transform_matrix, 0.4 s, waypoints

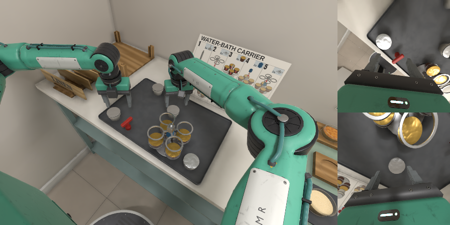R 661 83 98, 0 -1 -100, -68 73 -1, 76. L 493 259 130, 0 -1 -100, 58 -81 1, 76. Base. Camera 216 -126 628, 55 30 -77, 54 -84 6
right matrix: -0.730 -0.684 0.004 0.661 -0.684 0.730 -0.005 0.083 0.001 -0.007 -1.000 0.098; gripper: 0.076
left matrix: 0.813 0.583 0.002 0.493 0.583 -0.813 -0.006 0.259 -0.002 0.006 -1.000 0.130; gripper: 0.076
base: 0.000 0.000 0.000

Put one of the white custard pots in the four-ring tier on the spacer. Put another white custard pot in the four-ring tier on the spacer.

right matrix: -0.730 -0.684 0.005 0.657 -0.684 0.730 -0.001 0.093 -0.003 -0.004 -1.000 0.078
left matrix: 0.730 0.684 0.002 0.489 0.684 -0.730 0.002 0.309 0.003 0.000 -1.000 0.077
